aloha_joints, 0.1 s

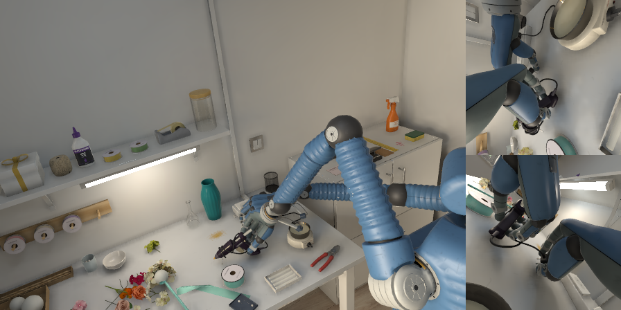R joints 71 -5 110 59 67 29 166, 809 358 43, 34 41 -84, 31 80 52, 28, tips 27 47 198, 37 100 200, 7 103 199, -22 97 194. L joints 146 -10 -14 118 -12 10 -29, 669 439 58, 10 62 -78, -88 41 21, 25, tips 28 -50 197, 37 -104 200, 7 -97 200, -22 -90 192. Torso joints 59. Camera -441 898 1082, 84 -34 -43, -44 -89 -15
[2.557, -0.168, -0.248, 2.066, -0.217, 0.178, -0.513, 0.16, 0.028, -0.050, 0.197, 0.037, -0.104, 0.200, 0.007, -0.097, 0.200, -0.022, -0.090, 0.192, 1.246, -0.087, 1.927, 1.022, 1.165, 0.505, 2.896, 0.18, 0.027, 0.047, 0.198, 0.037, 0.100, 0.200, 0.007, 0.103, 0.199, -0.022, 0.097, 0.194, 0.059]

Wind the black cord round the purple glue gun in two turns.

[2.538, -0.186, -0.240, 2.089, -0.217, 0.221, -0.518, 0.06, 0.030, -0.083, 0.185, 0.037, -0.081, 0.192, 0.008, -0.084, 0.194, -0.022, -0.088, 0.192, 1.244, -0.072, 1.923, 1.040, 1.156, 0.500, 2.889, 0.09, 0.027, 0.082, 0.186, 0.037, 0.079, 0.193, 0.007, 0.090, 0.194, -0.022, 0.097, 0.194, 0.059]
